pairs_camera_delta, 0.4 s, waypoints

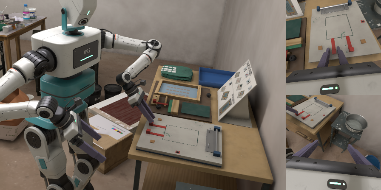R -165 200 1197, 62 61 50, 24 45 -86, 128. L 46 123 1641, 55 80 24, -22 42 -88, 31. Base. Camera 1719, 9 -89 -45

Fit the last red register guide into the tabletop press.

R: position x=+0 y=+0 z=+0 | L: position x=+18 y=-46 z=+43 rotation rx=-1.4 ry=+17.7 rz=+9.9 | base forward=+0 left=+0 turn_left=+0.0
